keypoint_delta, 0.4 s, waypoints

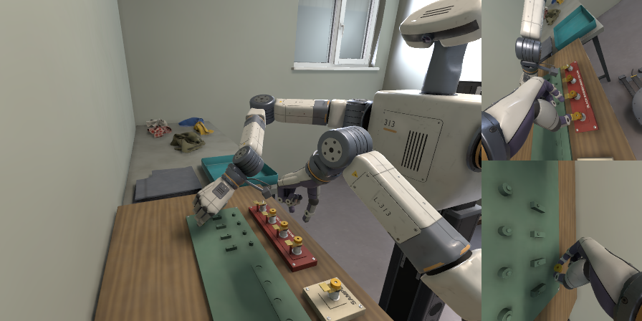R -112 423 628, -52 82 25, -43 1 -90, 7, tips 15 30 124, 16 60 126, 6 44 71, -10 40 63, -21 39 56. L 142 325 520, 0 100 0, 54 0 -84, 18, tips 15 -23 124, 16 -70 126, 6 -43 74, -10 -40 66, -22 -39 60. Base. Camera 457, 0 35 94, 100 0 0

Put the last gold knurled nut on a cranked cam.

R488472507519515480524514493t500505499i501495498m500500498r500501499l501501499 L500500500503500496498500504t501500500i500500500m500500499r500500500l500500500
